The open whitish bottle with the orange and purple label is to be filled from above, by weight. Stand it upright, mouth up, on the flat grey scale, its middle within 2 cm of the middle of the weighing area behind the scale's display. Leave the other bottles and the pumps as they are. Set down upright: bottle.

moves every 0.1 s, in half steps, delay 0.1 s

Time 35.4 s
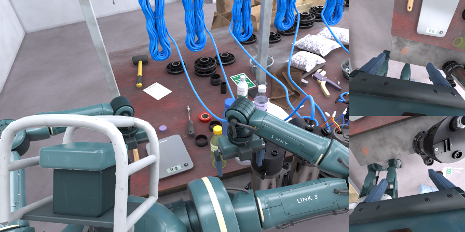C541 R527675385500600500597500522110e584637338 L445687415500600500597500522110e381618379

hold
R500496500 L500496500
R500484500e500484500 L500484500e500484500
R500468500e500466500 L500466500e500466500
R500454500e500456500 L500452500e500454500
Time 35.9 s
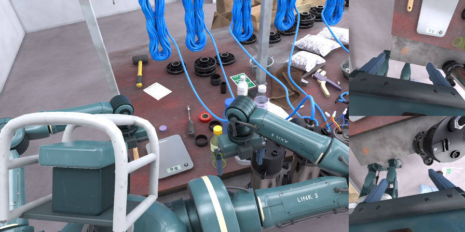C541 R527673385500600499597500522110e584636339 L445684415500600500597500522110e381617379

R500444500e501458506 L500446500e500452497
R500450500e501460506 L500452500e500456500
R500458500e500458503 L500456500e500458500
R500460500e500456500 L500460500e500458500
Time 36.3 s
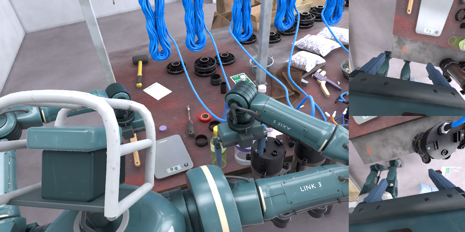C541 R527661385500600499597500522110e584625339 L445672415500600500597500522110e381605379

R500456500e500456500 L500458500e500456500
R500456500e500454500 L500456500e500456500
R500462500e500454497 L500462500e500458500
R500474500e500458493 L500474500e500466503
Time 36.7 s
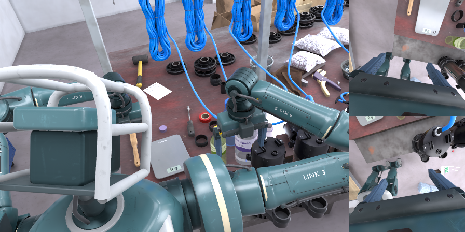C541 R527653385500600500597500522110e584618339 L445664415500600500597500522110e381598379

hold
hold
hold
hold
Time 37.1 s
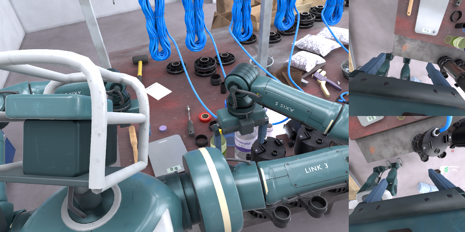C541 R527651385500600499597500522110e584612338 L445662415500600500597500522110e381594379

hold
hold
R501498506502504501500
R504496518502512504500e503508502
R512494534503522510500e502516507
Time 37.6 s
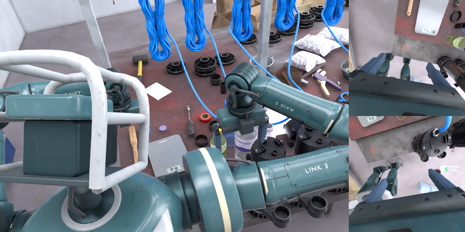C541 R527651386499600500598501520110e584613339 L445662415500600500597500522110e381594379

R518492549503534512500e502522514
R525490562503544515500e502526517
R532492573502552517500e503532522
R542496583499558517500e502530527
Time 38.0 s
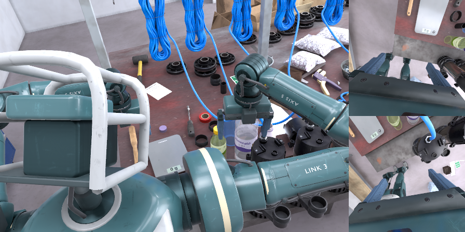C541 R531649395491600503600509498110e584617341 L445662415500600500597500522110e381594379

R550502589497564518500e500530536
R557508594495570516500e498528539
R562512593493572512500e497522543
R566516588491572508500e493516542
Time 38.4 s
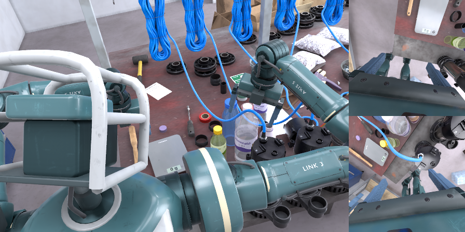C541 R541649414480598507586521453110e584623348 L445662415500600500597500522110e381594379

R569518584489572504500
R570520574489570501500
R571518565488566499500e486504542
R570512554491562495500e489488534 Le503496500
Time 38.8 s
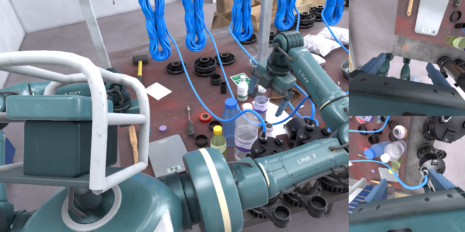C541 R557653433480598509544517412110e581626360 L445662415500600500597500522110e381594379

R566508543492556494500e488484526
R566502538492556491500e486480527
R561500529493546492500e488482526
R541500516496530492500e493490512
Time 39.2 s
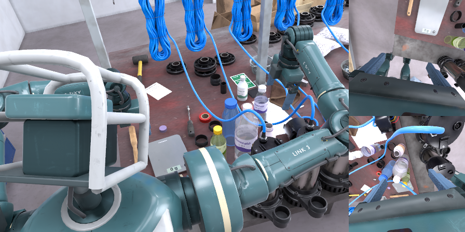C541 R568655441486599509512510401110e579624365 L445662415500600500597500522110e381593379

R524498508499518494500e497494508
R512498504500510497500
hold
hold
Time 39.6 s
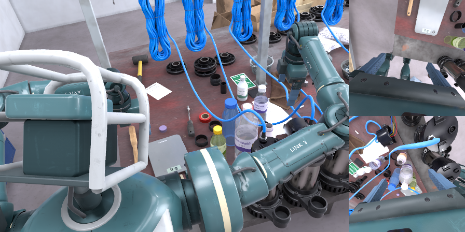C541 R575654443491599508496508400110e578622367 L445662415500600500597500522110e381593379

hold
R499502502500500500460
R494512511500502500460
R490526520498506499460
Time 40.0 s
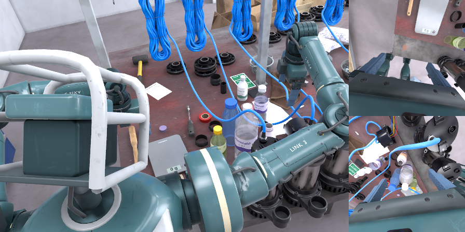C541 R574655444491599508495508400101e578622368 L445662415500600500597500522110e381593379

R486542532496516499460
R482552539494524501465
R482560544494530501500
R483566542494532498500
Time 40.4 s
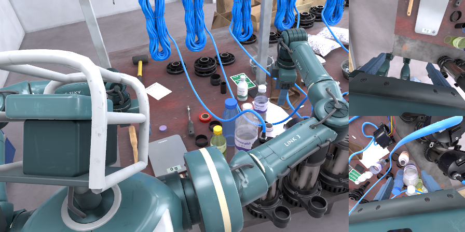C541 R571666452492600506480504402065e574622375 L445662415500600500597500522110e381593379

R483572535494532498500
R488580526496528499500
R493590515497518500500
R498594506e494520511
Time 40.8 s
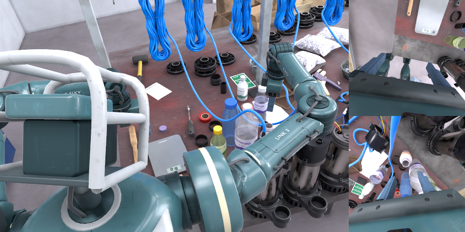C541 R568681458494600503462500408057e571625381 L445662415500600500597500522110e381593379

R499588502e496516505
R501578498
R501558498
R500540500
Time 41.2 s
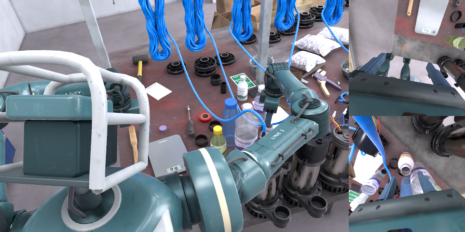C541 R568699458494600502460500408057e569629383 L445662415500600500597500522110e381593379

R500520500
hold
hold
R498512503
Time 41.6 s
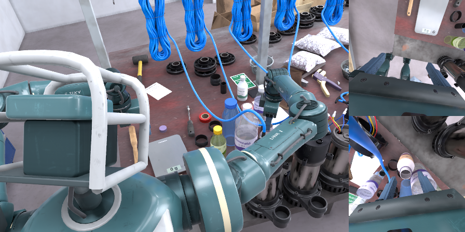C541 R568702458494600503460500408057e569631384 L445662415500600500597500522110e381593379

R498526506
R499530504
R502524501
R500512500
